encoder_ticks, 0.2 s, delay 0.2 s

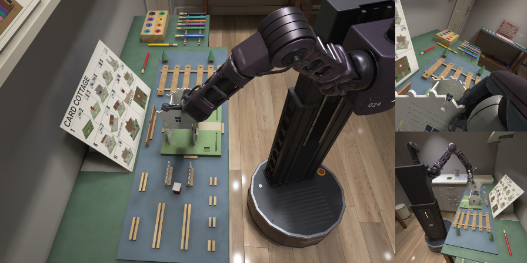R joints -20 141 -86 108 134 -44 154, -36 -574 211, -21 -26 -94, -94 31 13, 0, tips 13 34 104, 20 44 105, 6 44 104, -9 35 47, -18 35 43. Torso joints 695. Base. Camera 558 -627 877, -60 9 -80, 21 98 -5
1818,3647,1074,3273,3568,1552,3800,0,13,34,104,20,44,105,6,44,104,-9,35,47,-18,35,43,695,0,0,2048

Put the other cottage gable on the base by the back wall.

1760,3574,1117,3270,3546,1607,3876,0,19,68,82,15,24,94,3,27,93,-9,36,47,-18,34,44,695,0,0,2048
